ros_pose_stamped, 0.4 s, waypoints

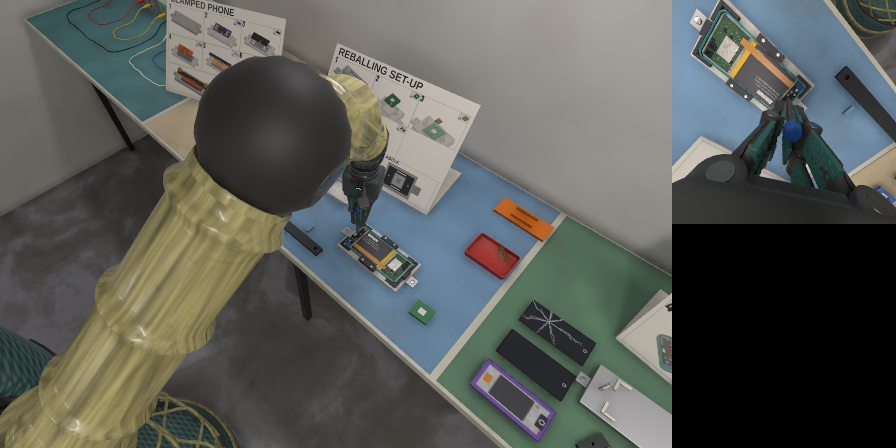R 760 -344 97, 0 0 -100, -12 99 0, 8. Base. Camera 218 -550 856, 52 26 -81, 44 -90 -1
pose: {position: {x: 0.7601, y: -0.3437, z: 0.0974}, orientation: {x: 0.058, y: -0.998, z: -0.001, w: 0.001}}
gripper: {position: 0.0083}
base: {forward: 0.0000, left: 0.0000, turn_left: 0.000}

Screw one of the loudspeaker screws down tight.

pose: {position: {x: 0.7492, y: -0.3267, z: 0.0973}, orientation: {x: 0.504, y: -0.864, z: -0.003, w: -0.001}}
gripper: {position: 0.0068}
